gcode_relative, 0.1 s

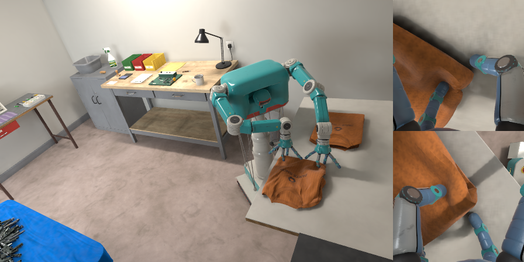R 499 -62 822, 17 -17 -97, -67 70 -24, 45, tips 0 -29 124, 96 0 108, 0 29 123, -93 0 111. L 653 77 820, 21 -21 -95, -42 86 -28, 43, tips 0 28 123, 96 0 108, 0 -28 123, -96 0 108. Base. Camera 1715 -680 2000, -84 10 -54, 26 94 -23

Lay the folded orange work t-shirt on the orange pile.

T1 G91 G1 X0.0 Y0.0 Z0.0 A0.0 B0.0 C0.0 S44.8
T1 M100 (thumb) 0.0 0.1 -1.0
T2 G91 G1 X0.0 Y0.0 Z0.0 A0.0 B0.0 C0.0 S44.0
